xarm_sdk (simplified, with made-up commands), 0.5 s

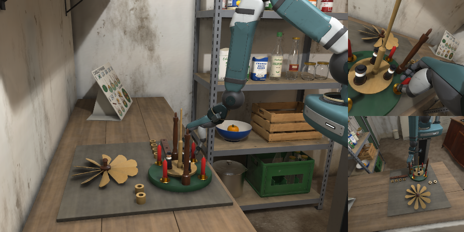R 476 -180 80, 12 13 -98, 77 -63 1, 15, tips 18 32 124, 24 59 125, 6 64 125. Camera 608 848 521, -6 -96 -29, -100 5 2
arm.set_servo_cartesian([475.6, -179.9, 80.4, 179.2, -10.1, 50.8])
arm.set_gripper_position(134)
arm.move_thumb(18.0, 31.7, 124.1)
arm.move_index(23.5, 59.4, 124.5)
arm.move_middle(6.4, 64.2, 125.1)

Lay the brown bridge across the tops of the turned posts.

arm.set_servo_cartesian([474.1, -181.2, 90.5, 179.2, -10.1, 50.8])
arm.set_gripper_position(216)
arm.move_thumb(14.9, 27.0, 124.1)
arm.move_index(23.4, 66.0, 125.0)
arm.move_middle(6.4, 66.3, 125.1)
